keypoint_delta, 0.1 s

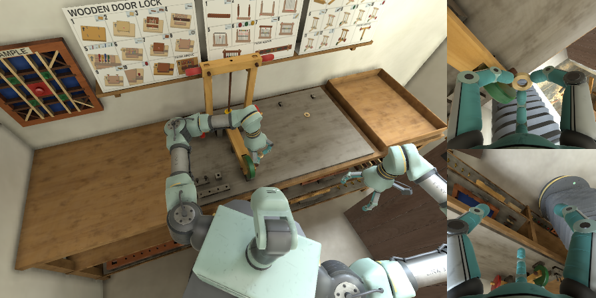R 538 790 350, 0 100 1, -91 0 -41, 118, tips 0 -67 147, 58 33 147, -58 33 147. L 173 840 536, 29 95 -9, 92 -25 31, 31, tips 0 24 132, 20 -11 131, -20 -11 131. Base. Camera 1780, 1 83 56, 100 -2 0

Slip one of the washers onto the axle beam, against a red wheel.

R500500500503500502495500499t500500500i501500500m500501500 L422476524516486488546488500t500496498i494503497m506503497 B500500500
